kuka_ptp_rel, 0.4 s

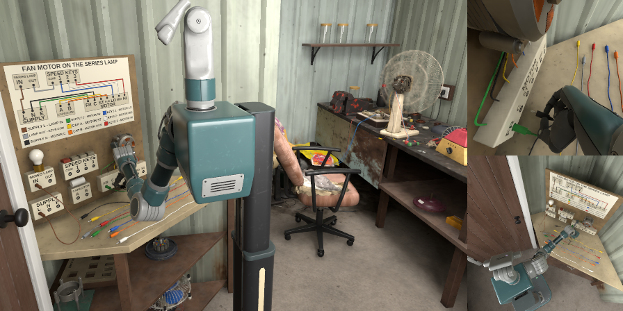R joints 22 9 75 96 -25 -83 80, 276 -647 855, 55 -20 -81, -77 -49 -40, 1, tips 17 34 106, 19 56 108, 6 45 63, -10 43 56, -22 42 51. Torso joints 770. Base. Camera 248 788 1520, -31 -88 -35, -94 34 0

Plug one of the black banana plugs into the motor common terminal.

PTP_REL {A1 0.39, A2 0.71, A3 0.00, A4 -1.19, A5 0.21, A6 0.35, A7 0.04}
GRIP(0.6)
SET_thumb({thumb_x -0.8, thumb_y -3.9, thumb_z 1.9})
SET_index({index_x -0.1, index_y 2.0, index_z 1.7})
